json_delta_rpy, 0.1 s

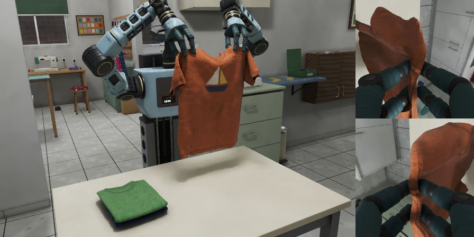R 457 -98 486, 57 22 -79, -81 0 -59, 0, tips 18 -5 132, 19 9 131, -19 9 132, -19 -6 133. L 453 118 486, 57 -23 -79, 81 0 59, 0, tips 18 8 132, 19 -7 133, -19 -6 133, -19 9 133. Base. Camera 1395 -575 548, -87 40 -27, 42 90 -4

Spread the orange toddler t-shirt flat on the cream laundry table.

{"right": {"position": {"x": -3.2, "y": -0.2, "z": 1.1}, "rotation": {"roll": -0.1, "pitch": -0.1, "yaw": 0.0}}, "left": {"position": {"x": -3.5, "y": 0.1, "z": 1.2}, "rotation": {"roll": 0.2, "pitch": 0.0, "yaw": -0.1}}, "base": {"forward": -0.6, "left": 0.0, "turn_left": 0.0}}
